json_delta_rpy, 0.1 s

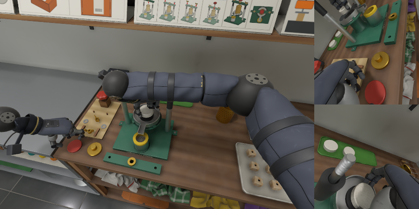R 510 96 131, 0 -1 -100, 81 -58 0, 50, tips 15 14 124, 24 79 125, 6 79 125, -10 41 60, -21 40 55. L 388 382 35, 0 1 -100, -57 82 1, 36, tips 15 -12 112, 15 -82 113, 6 -44 74, -10 -41 66, -21 -40 59. Base. Camera 130 10 572, 68 8 -73, 11 -99 0

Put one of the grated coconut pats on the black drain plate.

{"right": {"position": {"x": 0.5, "y": 0.3, "z": -2.2}, "grip": 0.36}}
